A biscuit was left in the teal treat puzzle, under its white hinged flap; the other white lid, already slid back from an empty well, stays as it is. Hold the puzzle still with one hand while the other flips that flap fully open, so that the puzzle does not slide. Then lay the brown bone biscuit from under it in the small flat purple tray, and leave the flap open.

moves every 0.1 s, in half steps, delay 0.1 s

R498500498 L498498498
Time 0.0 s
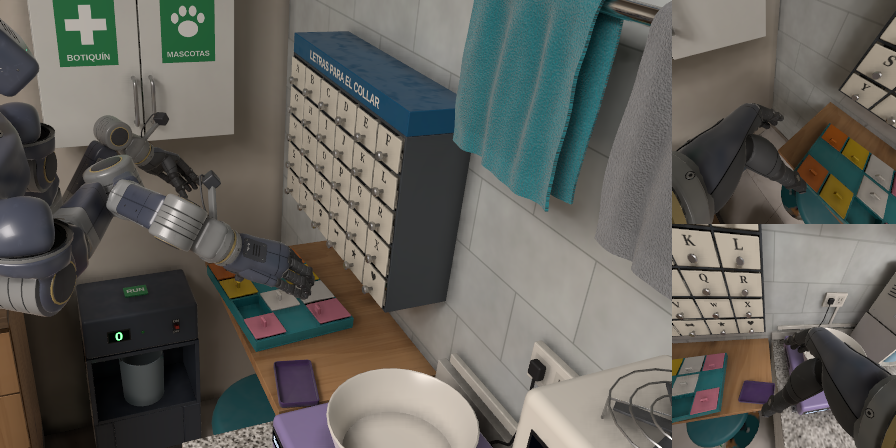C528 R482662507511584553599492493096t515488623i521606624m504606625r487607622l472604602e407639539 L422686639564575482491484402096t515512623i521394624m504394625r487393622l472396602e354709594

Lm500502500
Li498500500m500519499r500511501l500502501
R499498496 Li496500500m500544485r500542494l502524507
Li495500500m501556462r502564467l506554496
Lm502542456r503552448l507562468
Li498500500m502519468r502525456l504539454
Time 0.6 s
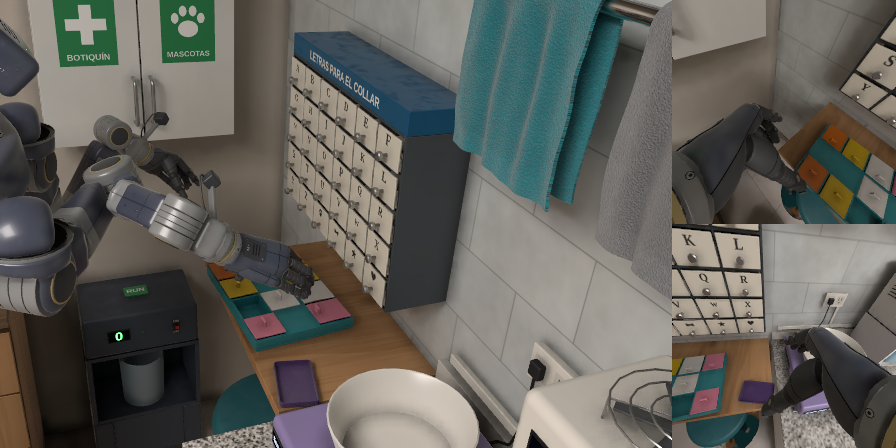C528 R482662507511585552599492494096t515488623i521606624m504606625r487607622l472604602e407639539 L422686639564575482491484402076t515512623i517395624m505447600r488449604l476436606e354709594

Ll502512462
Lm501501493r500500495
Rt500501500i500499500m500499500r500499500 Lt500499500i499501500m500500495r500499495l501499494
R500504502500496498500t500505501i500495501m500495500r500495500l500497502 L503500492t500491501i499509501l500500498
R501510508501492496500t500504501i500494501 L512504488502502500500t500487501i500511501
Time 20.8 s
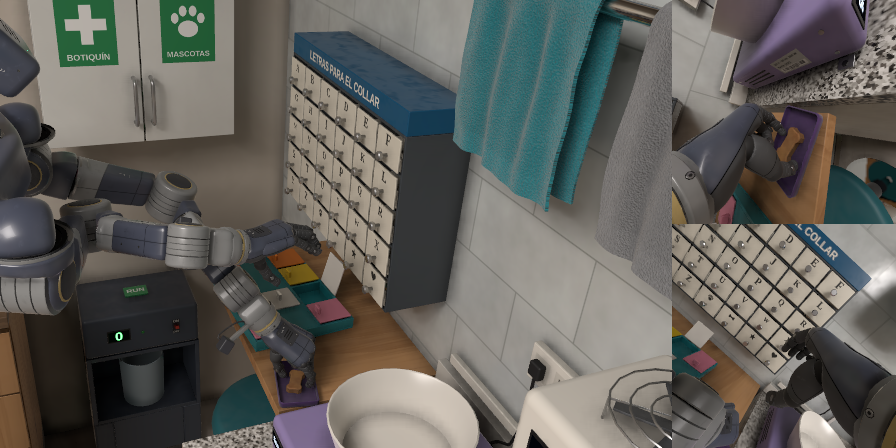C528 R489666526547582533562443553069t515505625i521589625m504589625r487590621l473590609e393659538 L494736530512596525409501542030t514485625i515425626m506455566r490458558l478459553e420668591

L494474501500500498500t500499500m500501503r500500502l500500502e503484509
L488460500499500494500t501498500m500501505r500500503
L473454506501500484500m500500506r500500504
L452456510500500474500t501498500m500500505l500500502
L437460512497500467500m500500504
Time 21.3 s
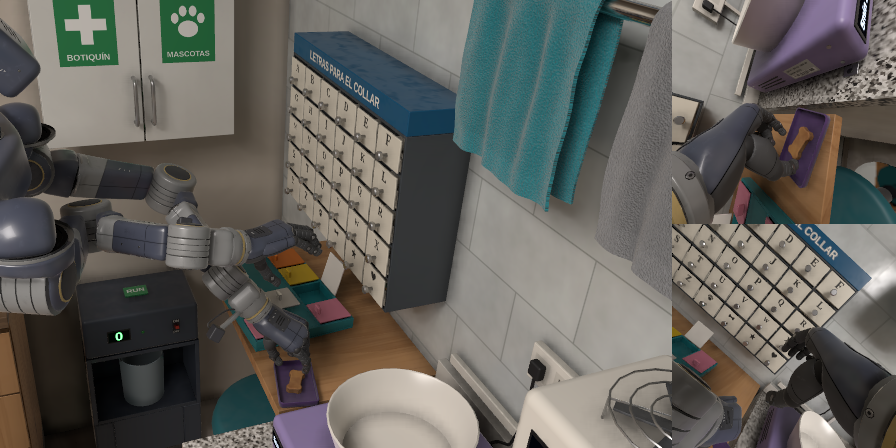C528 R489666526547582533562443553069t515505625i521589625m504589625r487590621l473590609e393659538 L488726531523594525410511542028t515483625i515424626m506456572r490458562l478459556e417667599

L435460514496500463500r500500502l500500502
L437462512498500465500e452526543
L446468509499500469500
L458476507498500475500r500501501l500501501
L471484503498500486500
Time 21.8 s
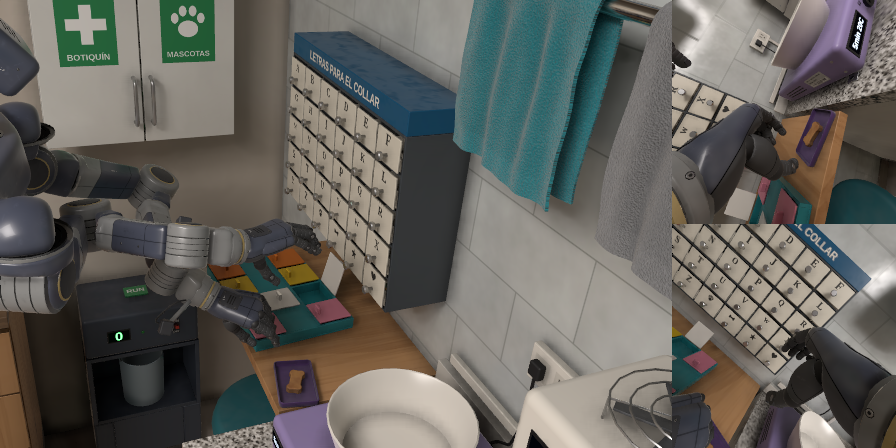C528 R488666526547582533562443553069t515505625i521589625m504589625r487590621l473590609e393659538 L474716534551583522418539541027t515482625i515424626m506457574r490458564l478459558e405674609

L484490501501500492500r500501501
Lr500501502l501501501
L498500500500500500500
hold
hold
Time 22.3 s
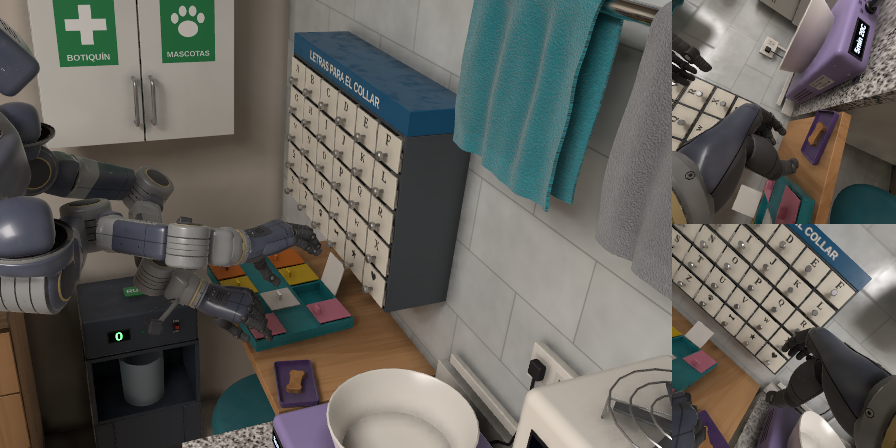C528 R489666526547582533562443553069t515505625i521589625m504589625r487590621l473590609e393659538 L473715535553582522419542541027t515482625i515424626m506457574r490460566l479461559e403675610

hold
hold
hold
hold
hold
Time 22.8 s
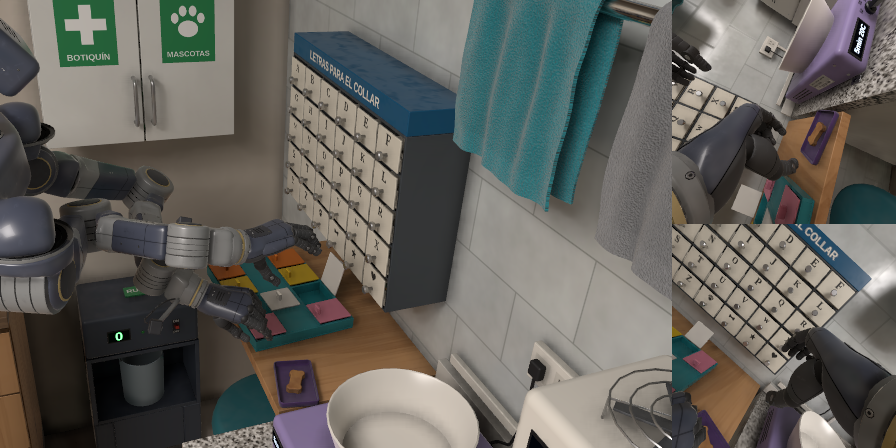C528 R489666526547582533562443553069t515505625i521589625m504589625r487590621l473590609e393659538 L473715535553582522419542542027t515482625i515424626m506457574r490460566l479461559e403675610

hold
hold
hold
hold
hold
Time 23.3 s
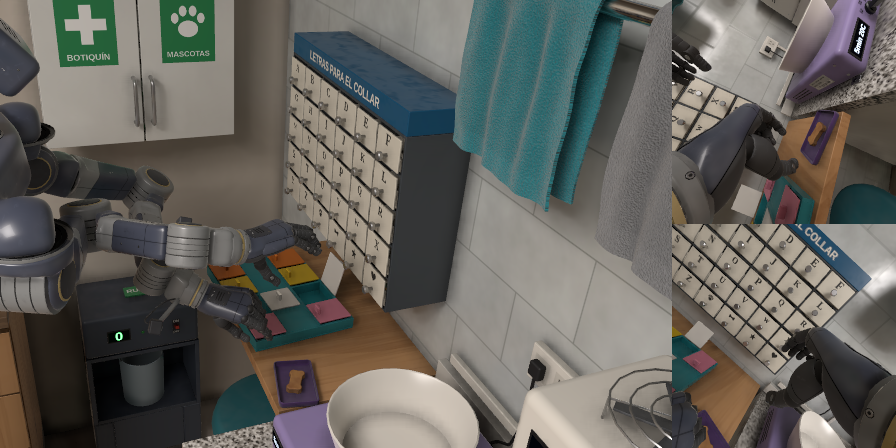C528 R489666526547582533562443553069t515505625i521589625m504589625r487590621l473590609e393659538 L473715535553582522419542542027t515482625i515424626m506457574r490460566l479461559e403675610

done
